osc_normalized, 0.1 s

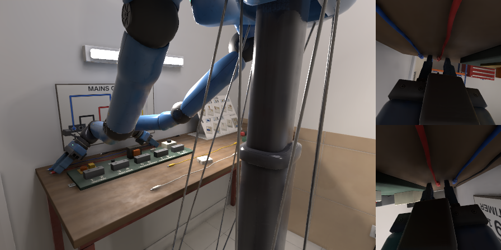R 597 -206 18, -6 -76 -64, 100 -8 0, 30. L 634 279 18, 6 77 -64, -100 8 0, 30. Base. Camera -285 513 384, 64 -74 -22, -75 -66 1

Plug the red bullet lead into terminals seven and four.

[0.000, 0.000, 0.000, 0.000, 0.000, 0.000, 1.00, 0.000, 0.000, 0.000, -0.002, 0.006, 0.000, 0.99, 0.000, 0.000, 0.000]
